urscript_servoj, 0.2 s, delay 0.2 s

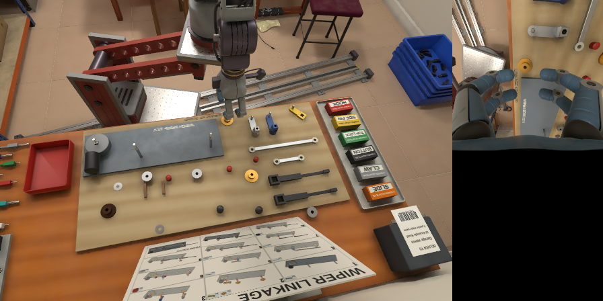R joints 74 16 136 0 28 -6, 396 -351 891, 0 0 -100, 38 -93 0, 37, tips 18 -27 131, 18 26 131, -18 26 131, -18 -26 131. Torso joints 381. Base. Camera 405 -813 1508, 0 46 -89, 99 11 5
servoj([1.2867, 0.2805, 2.3788, 0.0060, 0.4823, -0.1096])
rq_move(181)
set_thumb([0.018, -0.027, 0.131])
set_index([0.018, 0.026, 0.131])
set_middle([-0.018, 0.026, 0.131])
set_ring([-0.018, -0.026, 0.131])
set_torso([0.381])
set_base([0.000, 0.000, 0.0000])

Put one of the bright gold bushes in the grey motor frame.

servoj([1.2905, 0.3429, 2.4122, 0.0078, 0.3841, -0.1156])
rq_move(180)
set_thumb([0.018, -0.027, 0.130])
set_index([0.018, 0.026, 0.130])
set_ring([-0.018, -0.026, 0.130])
set_base([0.000, 0.000, 0.0001])
